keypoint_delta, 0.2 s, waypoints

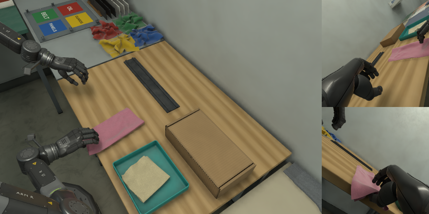R -274 813 533, 54 75 39, 61 -66 44, 27, tips 15 27 124, 21 69 125, 4 70 125, -12 68 122, -28 70 109. L -354 744 788, 41 91 -5, -90 41 11, 28, tips 15 -25 124, 21 -68 126, 4 -69 125, -13 -69 122, -28 -71 109. Base. Camera 841, 0 76 65, 100 0 0

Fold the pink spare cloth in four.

R499500499501498503496505499t500501500i500497500m500497500r500498500l500498500 L500500500t500501500i500500500m500500500r500499500l500499500 B500500500
